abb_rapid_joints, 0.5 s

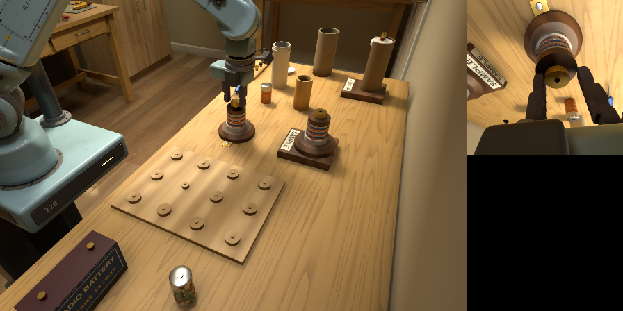R joints -51 37 -21 93 0 61 106, 499 329 101, 1 2 -100, -99 15 0, 36. Torso joints 495. Camera 785 -280 473, -35 69 -63, 90 44 -2
MoveAbsJ [-50.6,37.1,-21.2,92.8,0.2,61.3,105.5], vmax, fine, tool0;
g_MoveTo 36.1;
Set_torso [494.7];

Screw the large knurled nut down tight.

MoveAbsJ [-46.6,37.2,-14.9,91.2,-4.2,61.5,87.8], vmax, fine, tool0;
g_MoveTo 36.8;
